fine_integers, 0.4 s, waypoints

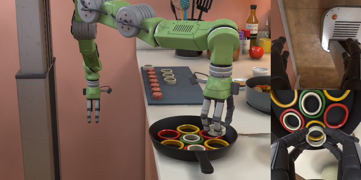R 480 -600 983, 0 1 -100, 57 82 1, 31, tips 19 -22 146, 18 24 146, -18 23 146, -18 -23 146. L 86 282 679, 0 0 -100, 0 -100 0, 126, tips 18 74 147, 18 -74 147, -18 -74 147, -18 74 147. Base. Camera 211 -1710 1455, 4 95 -31, 100 -4 0
47983,-59969,98336,-9373,-29916,-142,3058,1908,-2242,14616,1842,2416,14615,-1842,2344,14583,-1842,-2315,14619,8613,28244,67910,-31396,17,21,12610,1842,7398,14658,1842,-7406,14654,-1842,-7407,14654,-1842,7405,14655,0,0,0

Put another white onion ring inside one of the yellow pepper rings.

48173,-60373,97733,-9328,-29993,-12,1595,1882,-1836,14498,1942,1816,14415,-1742,1845,14483,-1742,-1615,14419,8599,28322,67887,-31401,17,27,12610,1842,7401,14657,1842,-7409,14653,-1842,-7409,14653,-1842,7408,14653,-1,1,-1
